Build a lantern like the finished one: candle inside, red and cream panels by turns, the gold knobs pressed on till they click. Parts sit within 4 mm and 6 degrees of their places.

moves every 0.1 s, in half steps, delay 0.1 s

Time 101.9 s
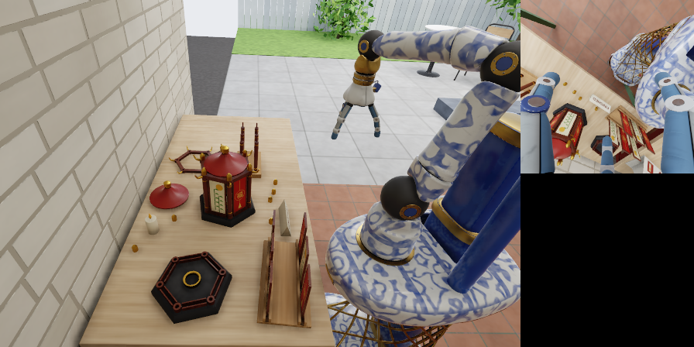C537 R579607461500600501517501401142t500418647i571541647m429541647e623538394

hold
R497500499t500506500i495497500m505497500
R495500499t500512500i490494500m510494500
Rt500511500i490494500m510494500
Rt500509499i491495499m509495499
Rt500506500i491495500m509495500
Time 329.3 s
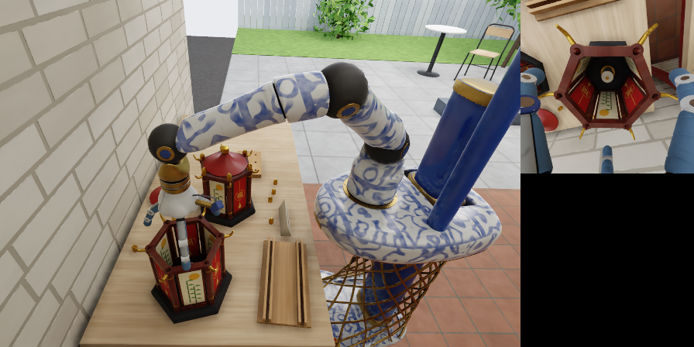C537 R461634369500600501429501429142t500404638i583548638m417548638e538547377

hold
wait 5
R506498510t500506504i495497504m506496504
R515496526t500512508i490494508m511494508e513486502
R529490548t500512508i490494508m511493508
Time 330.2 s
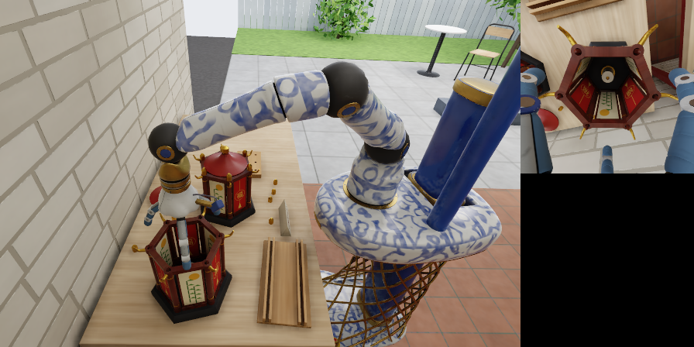C537 R461634370500600501429501429142t500405639i582547639m418548639e538546377

R543486568t500510505i489493505m510494505
R554486582500506500500t500509502i487493503m511493503
R560484588500510500500t500507501i489494501m510495501
R561486587501514497500t500505500i490494500m510494500
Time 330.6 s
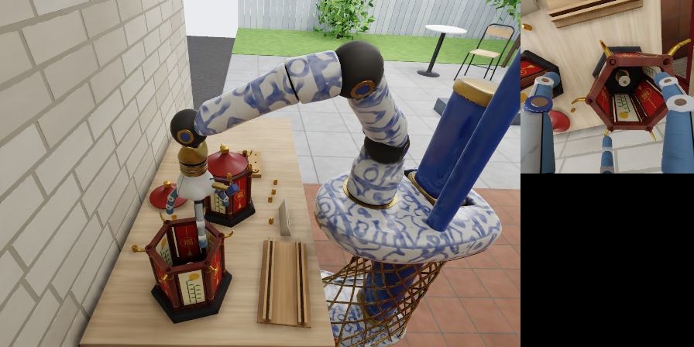C537 R471632385500600500427500431138t500422647i565538647m434538647e547534384

R562486588501518497500t500504499i491495499m509495499
R564486587502520499500t500507499i491495499m509495499
R566486586502522499500t500509500i490494500m510494500e542462535
R568486585502524499500t500510500i489494500m511494500e540468536
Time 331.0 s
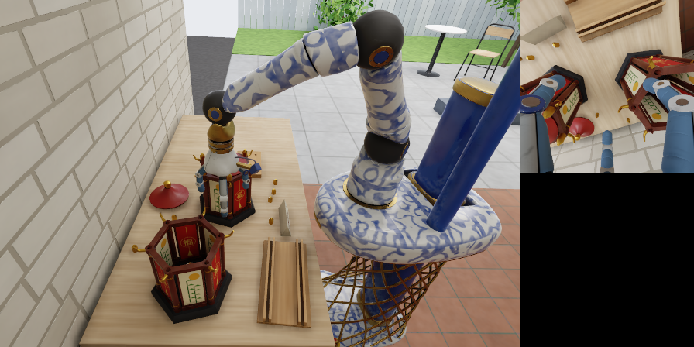C537 R485629404499600500419500441114t500429646i554531646m446531646e556525393

R567488584501524497500t500509500i489494500m511494500e541470541
R568490585501524497500t500509500i490494500m510494500e539472546
R568492585502524499500t500509500i490494500m510494500e540474548
R567496584502524499500t500509500i490494500m510494500
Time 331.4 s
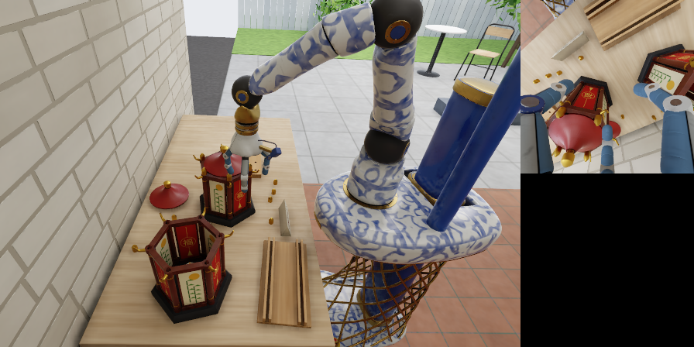C537 R499627422500600500410500456087t500441647i541524646m458524646e565518403

R568500585502526499500t500510500i490494500m510494500
R566508586502526499500t500510500i490494500m510494500
R563518586502526499500t500511500i490494500m510494500
R553532585502526499500t500512500i491495500m510494500
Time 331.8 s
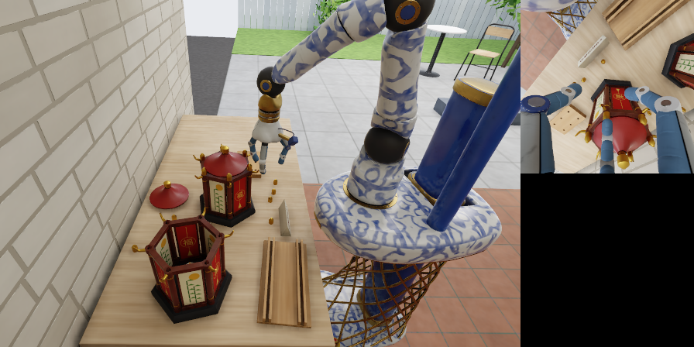C537 R512627438500600500404499471064t500452647i531518647m469518647e571515412

R544544585502526499500t500512500i496497500m504498500
R532558584502526499500t500512500i497498500m504498500
R521568581502526499500t500512500i498499500
R514574578502524499500t500503499i493496498m507496498e392546523
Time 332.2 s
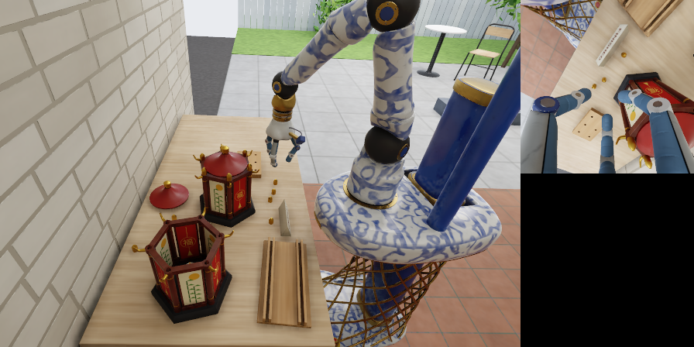C537 R522638457500600499400500491040t500469647i523513647m477513647e557520415

R510576575502524499500t500501500i499500500m501499500
R508576575503524501500t500503499i498499499m502499499
R505578574503522501500t500510498i492496497m508495497
R503580571501520502500t500503501i502501501m498501501
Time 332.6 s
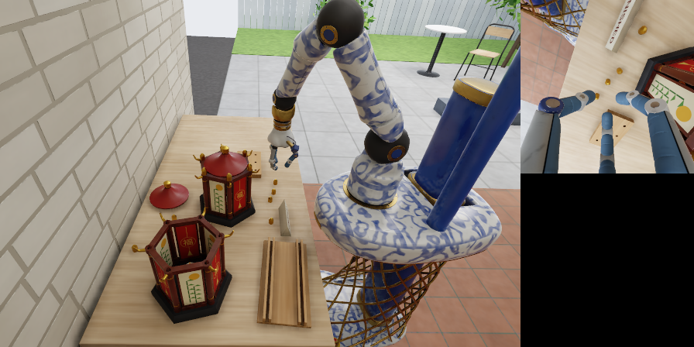C537 R524655473500600500400500509032t500474646i520511646m481511646e538531426

R502580566501520502500t500499501e442564574
R502574555503518501500
R502564538503514501500
R501546521501508502500
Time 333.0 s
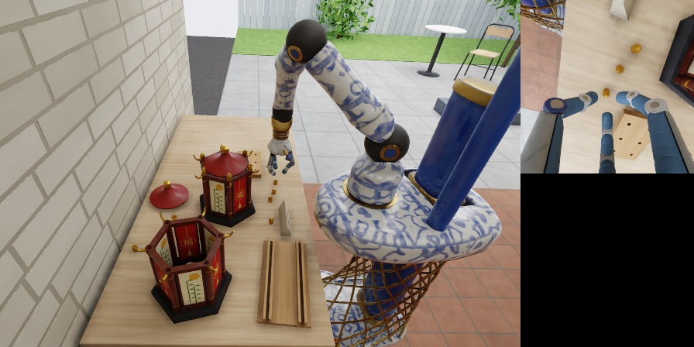C537 R524672486501600500403501523033t500475647i521512647m479512647e527544440

R501528509501504502500
R499512503
R498504501500502500500
hold
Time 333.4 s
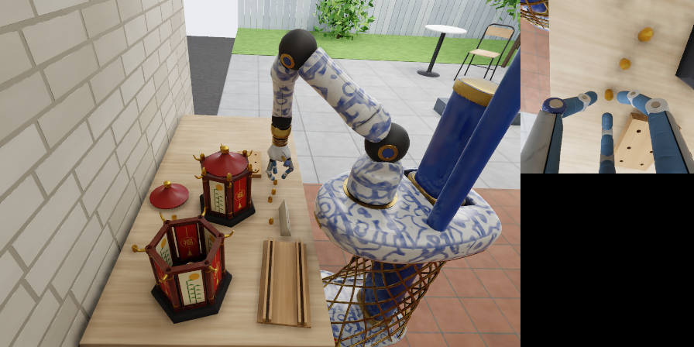C537 R525678488500600500403500526034t500475647i522512647m478512647e526547443

R500498500
hold
hold
hold
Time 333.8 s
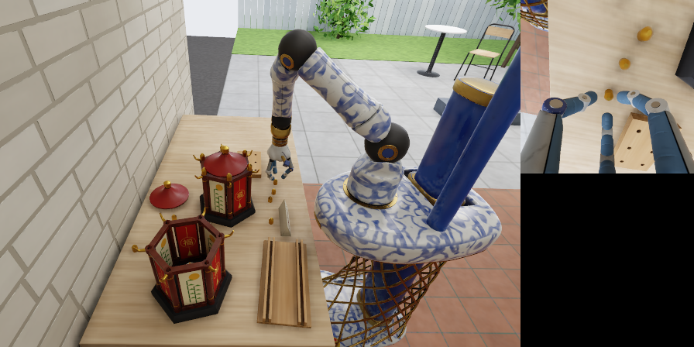C537 R524678488500600500404500526034t500475647i522513647m478512647e526547443

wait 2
R497516502
R493534504
R495538503
R498532501
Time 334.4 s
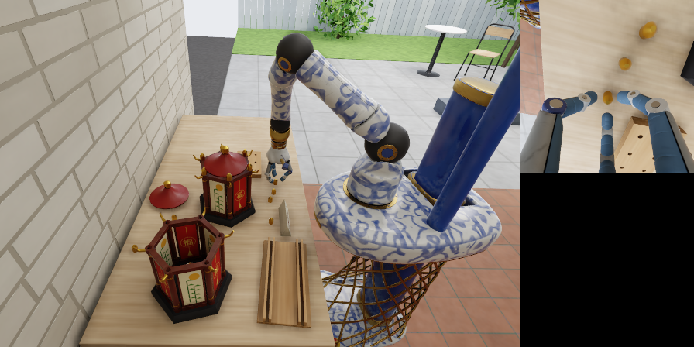C537 R524682488500600499404500526034t500475647i522513647m478512647e525549445

R502518499
hold
R500500500
hold
Rt500503500i497498500m503498500
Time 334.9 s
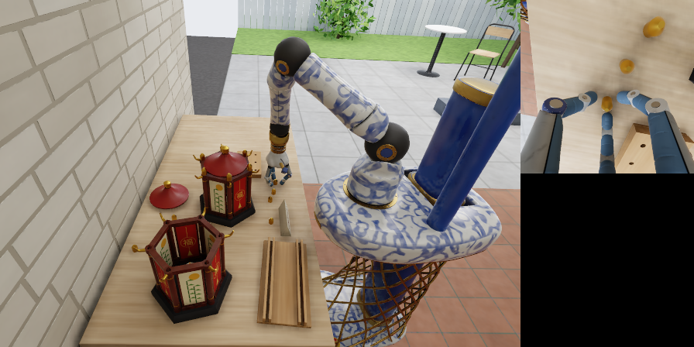C537 R524686488500600500404500526034t500475647i522513647m478512647e524552448

Rt500505500i495497500m505497500
Rt500505500
Rt500505500i495497500m505497500
Rt500505500i495497500m505497500
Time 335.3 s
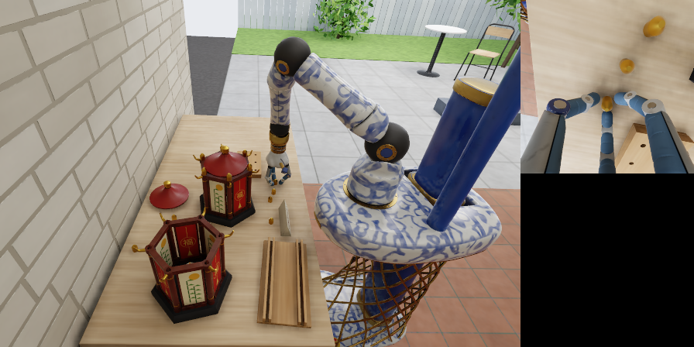C537 R524686488500600500404500526024t500480647i517510647m483510647e524552448

Rt500505500i495497500m505497500
Rt500505500i495497500m505497500
Rt500505500i495497500m505497500
Rt500502499i496498498m504498498
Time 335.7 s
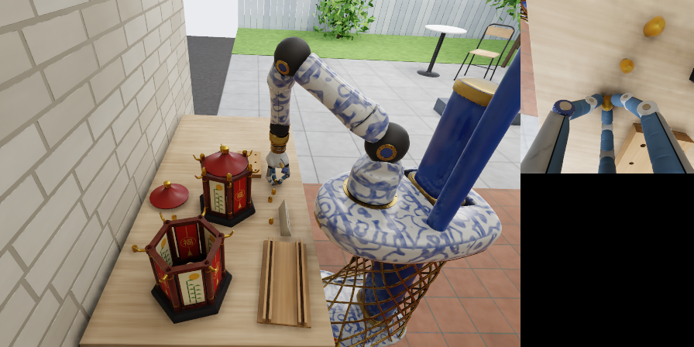C537 R524685488500600500404500526013t500485648i513507648m487507648e524552448

Rt500505497i492495495m508495495
Rt500508495i488493492m512493492
Rt500509495
R500498500
R500490500
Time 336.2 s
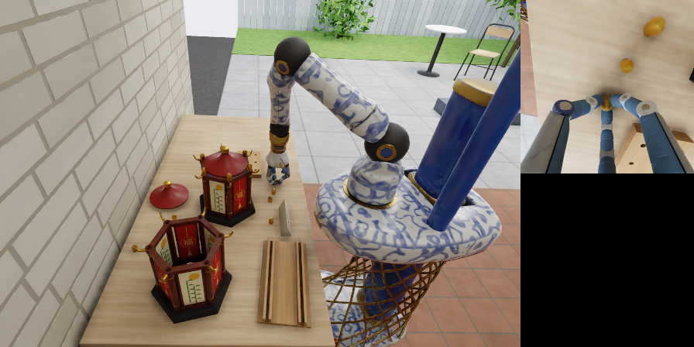C537 R524686488500600500404500526012t500485646i512506647m488506647e524552448

R500482500
R500476500
R500474500
R500482500
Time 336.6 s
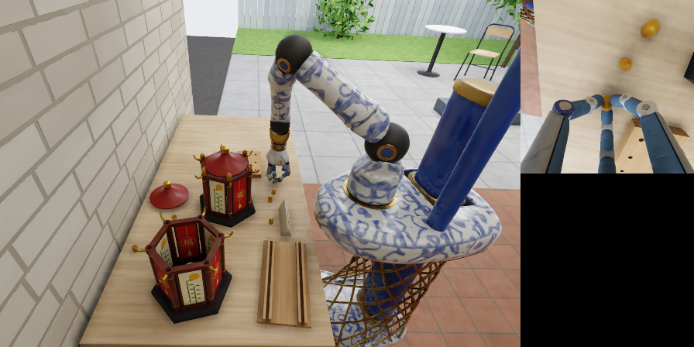C537 R524682488500600500404500526012t500485646i512506647m488506647e525549445

hold
hold
R496492489
R493482474500502500500e499486468
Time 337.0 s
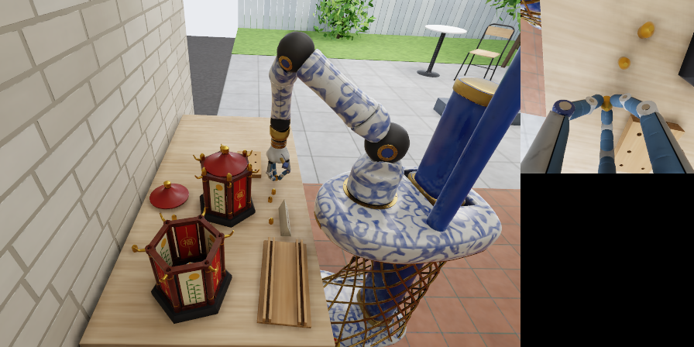C537 R524680488500600500404500526012t500485646i512506646m488506647e525548444

R494468448500506500500
R497458425500508500500
R501454408500510500500
R506452401500512500500
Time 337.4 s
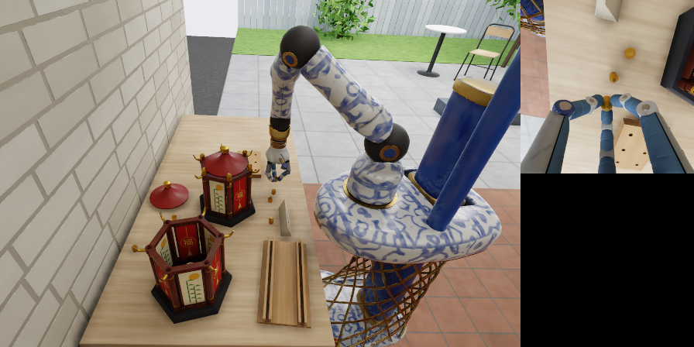C537 R522674478500600500405500530012t500485646i512506646m488506647e527542435

R508452397500514500500
R507452398500514500500
R498452399500514500500e557464405
R487452401499514498500
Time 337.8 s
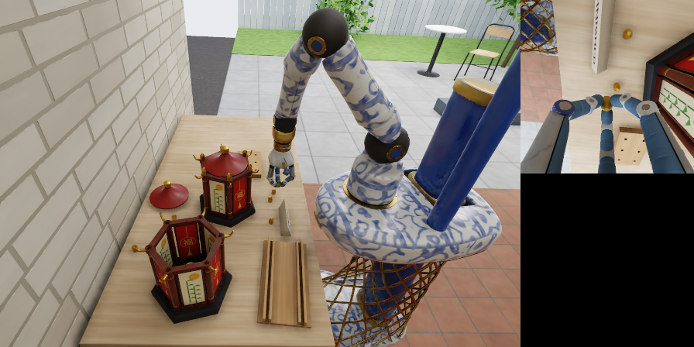C537 R524662454500600501408499540012t500485646i512506646m488506647e541529412

R474454402499514498500
R461454404500516500500
R450456409498516501500
R444458410498514501500
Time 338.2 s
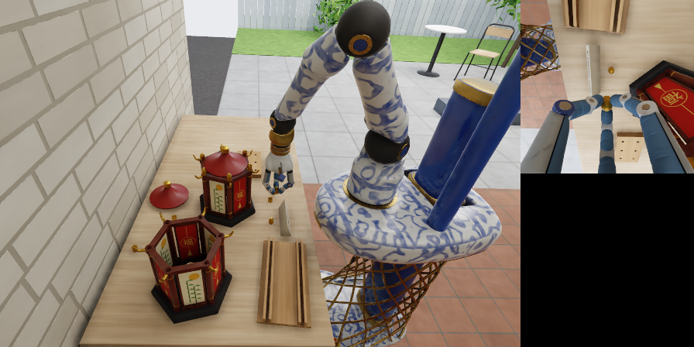C537 R518652433500600501413500550012t500485646i512506646m488506647e554525395

R440460412500514500500
R439462410500514500500
R439464410498514501500
R438466411498514501500e511524449
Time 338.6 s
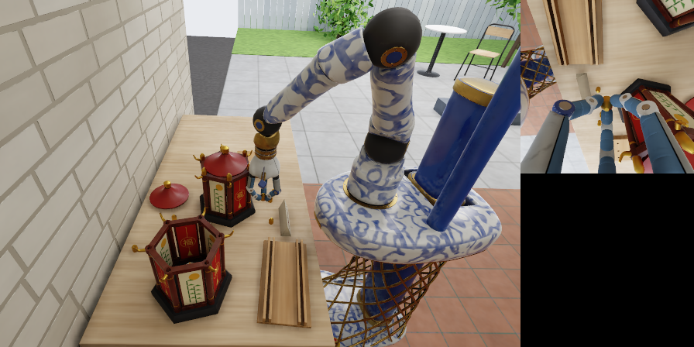C537 R506644414501600501419500558012t500485646i512507646m488506647e560528383

R438466409498514501500e507528449
R440468408498514501500
R442470407498512501500
R443472408498512501500
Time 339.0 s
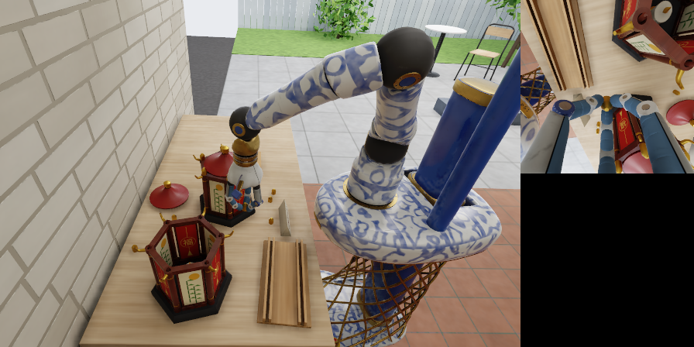C537 R494638397501600501425500566012t500485646i512507646m488506647e561533375

R450476416498510501500
R460480429
R472488449498502501500
R483494471
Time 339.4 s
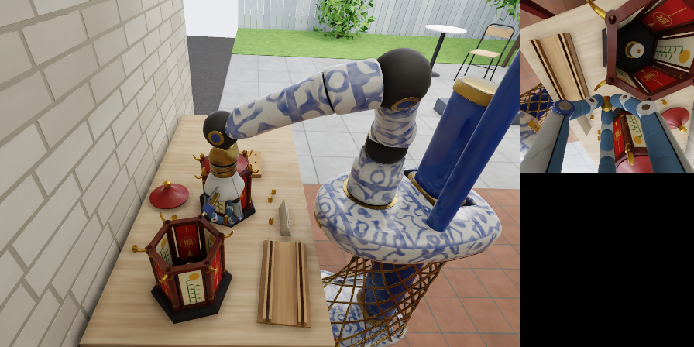C537 R484632379501600501429500570012t500485646i512507646m488506647e558539369

R493498488
R498500497
hold
hold
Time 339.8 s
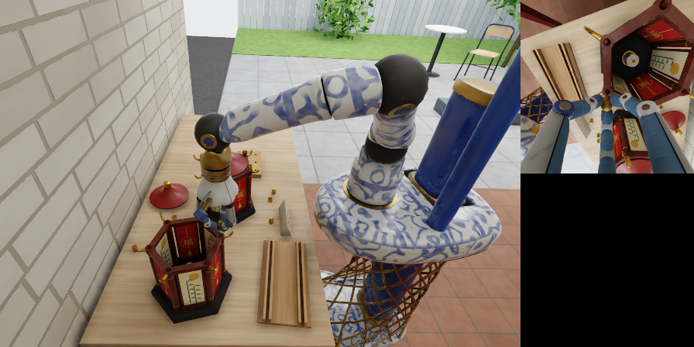C537 R482632375501600500429501571012t500485646i512507646m488506647e557540368

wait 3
Ri490494494
hold
hold
R500512500e498508492
R500524500497500499500e493512492
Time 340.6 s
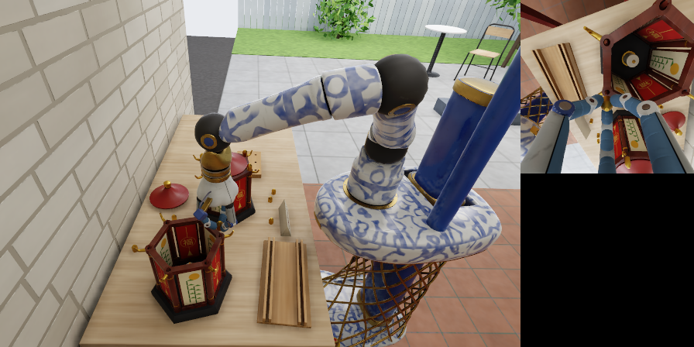C537 R482632375501600500429501571012t500485646i512507646m488506647e557540368

R500524500
R499518503
R500514500
R500512500
